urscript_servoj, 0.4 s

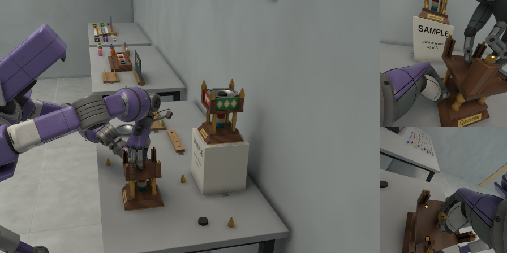R joints 141 -1 -120 58 118 -113 172, 537 -57 144, 0 0 -100, -53 -85 0, 22, tips 15 28 124, 24 65 125, 6 64 124, -10 43 56. L joints 86 45 -71 114 38 -41 91, 538 -1 47, 1 -71 -70, -100 0 -1, 0, tips 19 -40 124, 17 -51 124, 7 -44 72, -10 -40 64. Torso joints 341. Base. Camera 392 -1307 833, 23 89 -40, 97 -24 2
servoj([2.4664, -0.0154, -2.0933, 1.0195, 2.0575, -1.9742, 3.0021]) # right
rq_move(197) # right
set_thumb([0.015, 0.028, 0.124]) # right
set_index([0.024, 0.065, 0.125]) # right
set_middle([0.006, 0.064, 0.124]) # right
set_ring([-0.010, 0.043, 0.056]) # right
servoj([1.5082, 0.7890, -1.2378, 1.9810, 0.6693, -0.7177, 1.5829]) # left
rq_move(255) # left
set_thumb([0.019, -0.040, 0.124]) # left
set_index([0.017, -0.051, 0.124]) # left
set_middle([0.007, -0.044, 0.072]) # left
set_ring([-0.010, -0.040, 0.064]) # left
set_torso([0.341])
set_base([0.000, 0.000, 0.0000])

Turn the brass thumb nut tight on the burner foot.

servoj([2.4678, -0.0157, -2.0906, 1.0283, 2.0354, -1.9706, 2.9707]) # right
rq_move(192) # right
set_thumb([0.015, 0.027, 0.124]) # right
set_index([0.024, 0.066, 0.125]) # right
set_middle([0.006, 0.066, 0.125]) # right
set_ring([-0.010, 0.042, 0.057]) # right
servoj([1.5017, 0.7837, -1.2442, 1.9714, 0.6632, -0.7190, 1.5809]) # left
set_thumb([0.015, -0.040, 0.124]) # left
set_index([0.017, -0.053, 0.125]) # left
